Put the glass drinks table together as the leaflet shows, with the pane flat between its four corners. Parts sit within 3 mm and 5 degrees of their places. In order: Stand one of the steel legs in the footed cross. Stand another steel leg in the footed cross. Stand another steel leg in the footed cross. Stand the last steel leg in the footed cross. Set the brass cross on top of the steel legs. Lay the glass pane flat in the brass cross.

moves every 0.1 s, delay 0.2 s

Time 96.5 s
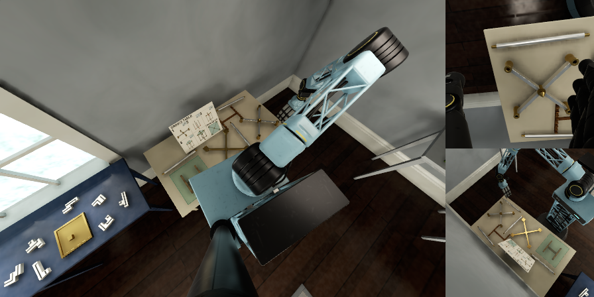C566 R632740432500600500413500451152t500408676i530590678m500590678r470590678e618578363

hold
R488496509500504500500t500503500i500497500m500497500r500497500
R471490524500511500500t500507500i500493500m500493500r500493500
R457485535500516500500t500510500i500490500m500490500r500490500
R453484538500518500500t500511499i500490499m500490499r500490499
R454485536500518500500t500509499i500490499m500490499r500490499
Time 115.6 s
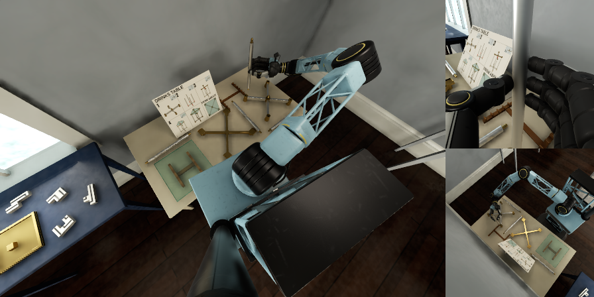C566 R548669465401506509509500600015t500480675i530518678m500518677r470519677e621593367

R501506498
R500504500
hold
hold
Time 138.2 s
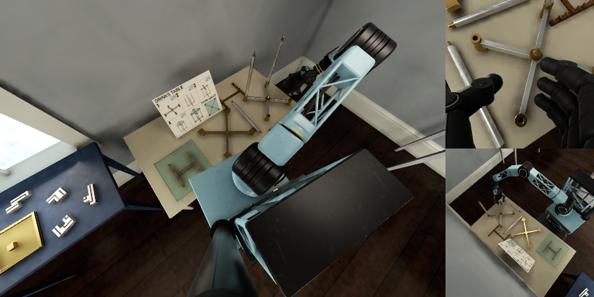C566 R615696448441581492485500599049t500463676i530536678m500536678r470535678e610574369

R502505477503487485500
R502505476504487484500
R501505476505487485500
R501505476505487485500
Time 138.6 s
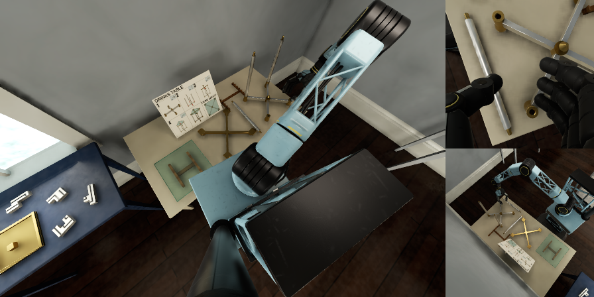C566 R617698438462591487467499595049t500463676i530536678m500536678r470535678e603561367

R502505476506487486500
R502505477507487486500
R502506476507487486500
R501507476507488487500
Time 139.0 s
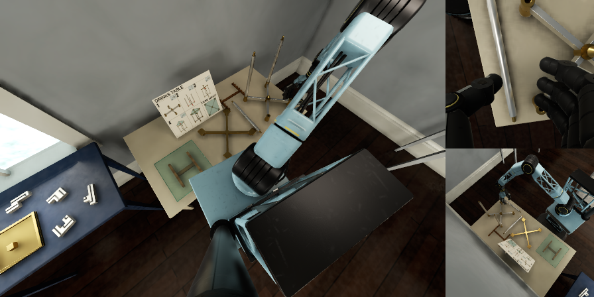C566 R618701428483598491450499587049t500463676i530536678m500536678r470535678e596548363

R500507480507490490500
R502506485505492493500
R502507491503496495500
R500508497
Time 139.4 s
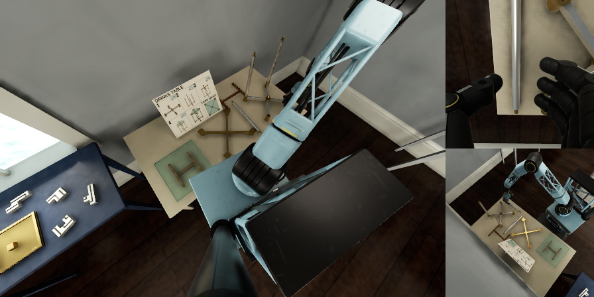C566 R619704420498600499438499578049t500463676i530536678m500536678r470535678e591541360

R499506499
hold
hold
hold
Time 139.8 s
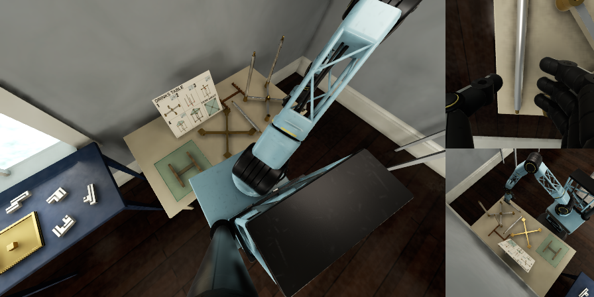C566 R619706419500600500437500578049t500463676i530536678m500536678r470535678e590541361

R499521499t500503500i500497500m500497500r500497500
R499542499t500505500i500493500m500493500r500493500
R498553498i500490500m500490500r500490500
R499547499t500505500i500495500m500495500r500495500
R499538499t500505500i500495500m500495500r500496500
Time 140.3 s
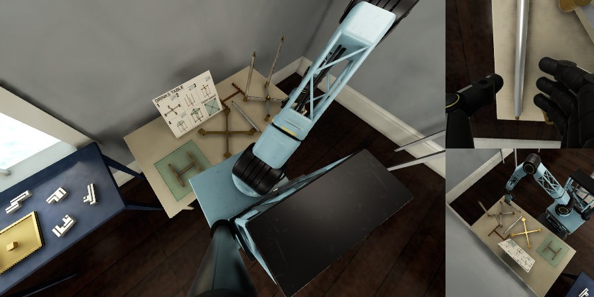C566 R619717419500600500437500578042t500466676i530532678m500532678r470531678e593550366

R500530500t500505500
R500521499t500503500
R500513500t500511497i500494499m500494499r500493499
R500507500t500501500i500499500m500499500r500500501
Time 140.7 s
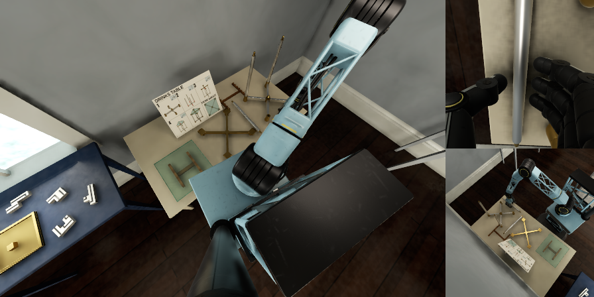C566 R619732418500600500437500578031t500471676i530526678m500526678r470526678e596560372

Ri500501500r500501500
Rm500503501r500503501
hold
Rt500499502i500500501m500500501r500500501
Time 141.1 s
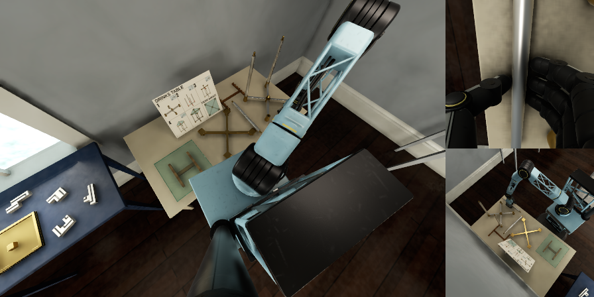C566 R619734419500600500437500578024t500476675i530524677m500523677r470523677e597560373

R500502499t500502501i500497501m500496501r500496501
R500501499t500503501
Rt500504500i500495500m500495500r500495500
Rt500505500i500495500m500494500r500494500
Rt500505500i500495500m500494500r500499500
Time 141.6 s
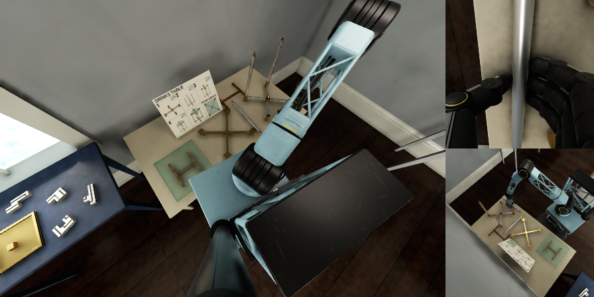C566 R619733419500600500437500578021t500477676i530522678m500521678r470521679e597560372

Rt500505499i500498499m500497499r500497499
R500502500t500516493i500492497m500492496r500491496
Rt500527487i500487494m500486494r500485494
Rt500530484i500485493m500484493r500483493
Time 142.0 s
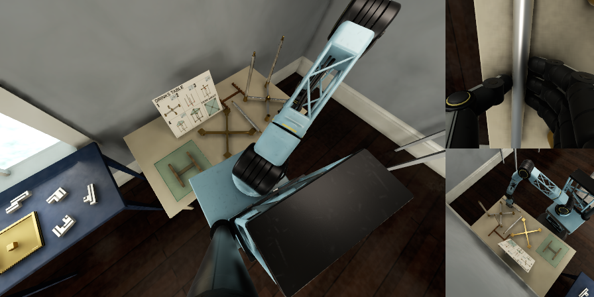C566 R619733419500600500437500578018t500478676i530519678m500519679r470520679e596560373

Rt500529485i500484494m500483494
hold
hold
hold
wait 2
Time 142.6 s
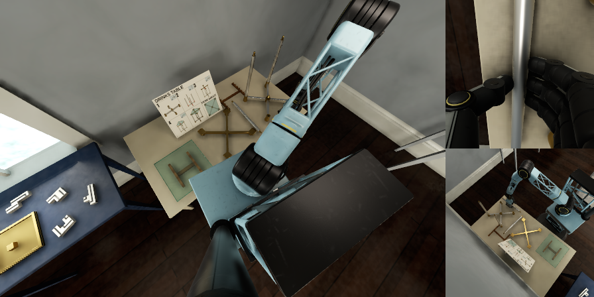C566 R619734419500600500437500578015t500480675i530518677m500518678r470518678e596560373

R500493500
R500485500
R501475500
R501468500499501502500
R504463503497503504500
R508460505496506506500
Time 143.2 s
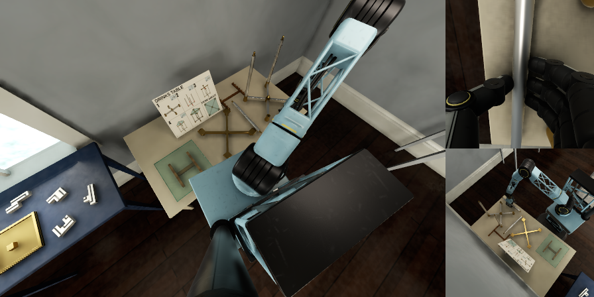C566 R619727418500600500437500578015t500480675i530519678m500518678r470519678e595554369

R511459508494509508500
R514457510493511510500
R515457512492512512500
R517458512493512514500
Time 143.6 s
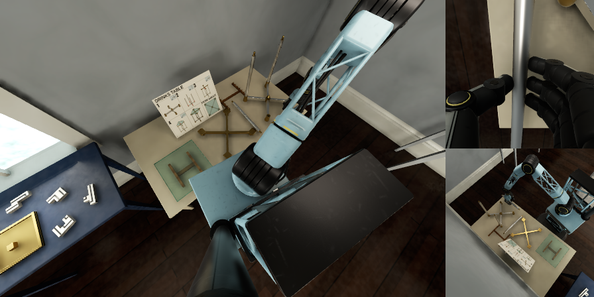C566 R622711421491599494445500584015t500480675i530519678m500518678r470519678e598549362

R517458511494512515500
R517458510494513515500
R516457511494513514500
R516458511495513514500
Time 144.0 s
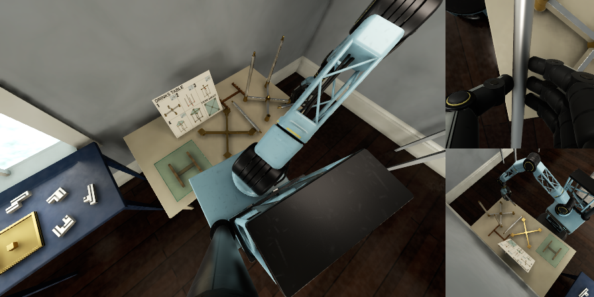C566 R628694425471595488460500592015t500480675i530519678m500518678r470519678e604552359

R517459510496513515500
R517460510496512516500
R513466510497512516500
R510473511498513515500
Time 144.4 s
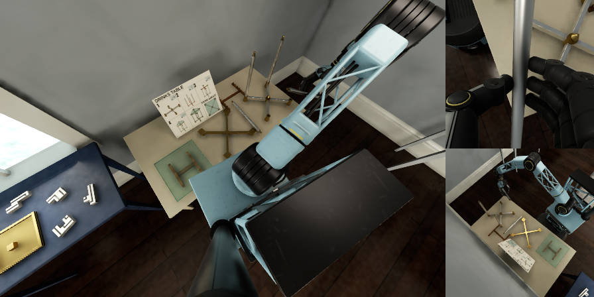C566 R635676430451586489477500597015t500480675i530519678m500518678r470519678e611558357

R506482510498513515500
R503489510499513516500
R500497510500513516500
R499499510501513516500
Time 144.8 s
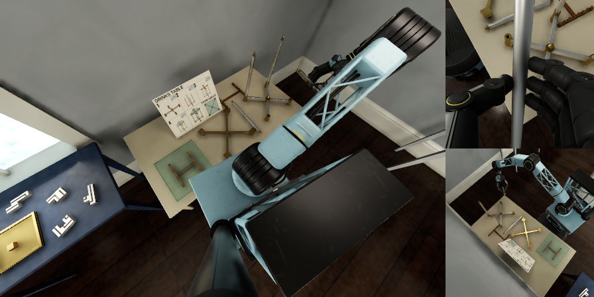C566 R638666434432574496495500600015t500480675i530519678m500518678r470519678e619567356

R498500510502512515500
R498500510502512515500
R498500510503513515500
R497500510503513515500
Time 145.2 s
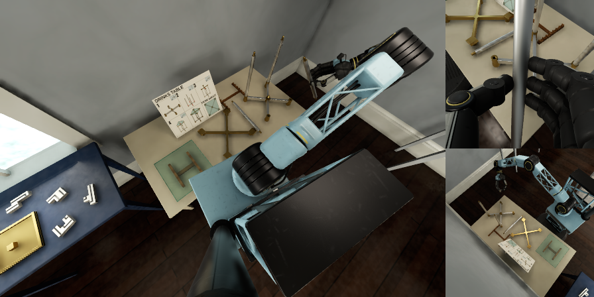C566 R637665439419557510512500599015t500480675i530519678m500518678r470519678e626576352

R497501509504513515500
R497500510505513515500
R497500509506513514500
R497500510506513514500
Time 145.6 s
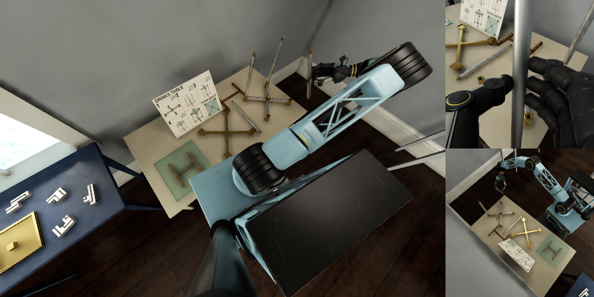C566 R636665444412538528530500595015t500480675i530519678m500518678r470519678e632582347

R497500510506513514500
R497501510507513513500
R496502509507512512500
R496504508507511511500
